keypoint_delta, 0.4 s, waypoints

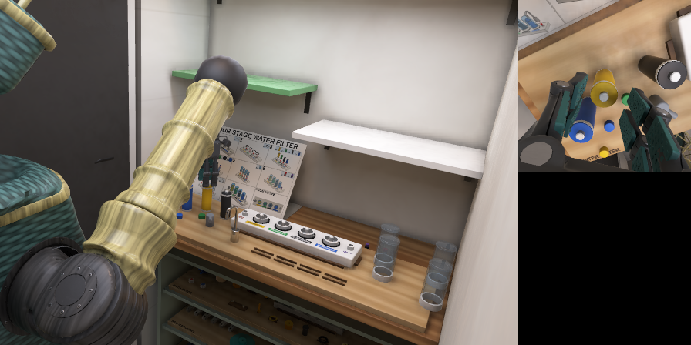R -134 519 1379, 0 100 1, 36 0 -93, 52. Base. Camera 1479, 3 33 94, 100 -9 0

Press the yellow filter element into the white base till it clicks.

R501542501 B500500500
